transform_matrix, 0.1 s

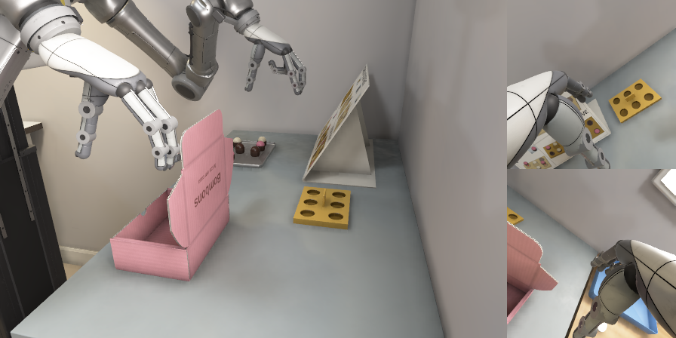R 491 -277 268, 0 0 -100, 100 0 0, 104, tips 9 -10 133, 25 112 135, 7 113 135, -11 113 131. L 573 217 263, 0 0 -100, -100 0 0, 104, tips 9 10 133, 26 -112 135, 6 -113 135, -11 -43 75. Base. Camera 773 -688 431, -25 89 -38, 97 26 -2
right matrix: 0.000 1.000 -0.002 0.491 1.000 0.000 0.000 -0.277 0.000 -0.002 -1.000 0.268; gripper: 0.104; thumb: 0.009 -0.010 0.133; index: 0.025 0.112 0.135; middle: 0.007 0.113 0.135; ring: -0.011 0.113 0.131
left matrix: 0.000 -1.000 -0.002 0.573 -1.000 0.000 0.000 0.217 0.000 0.002 -1.000 0.263; gripper: 0.104; thumb: 0.009 0.010 0.133; index: 0.026 -0.112 0.135; middle: 0.006 -0.113 0.135; ring: -0.011 -0.043 0.075
base: 0.000 0.000 0.000

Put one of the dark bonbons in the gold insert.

left matrix: -0.048 -0.999 -0.003 0.572 -0.999 0.048 0.000 0.230 0.000 0.003 -1.000 0.253; gripper: 0.093; thumb: 0.010 0.002 0.134; index: 0.026 -0.106 0.136; middle: 0.006 -0.107 0.135; ring: -0.011 -0.043 0.071
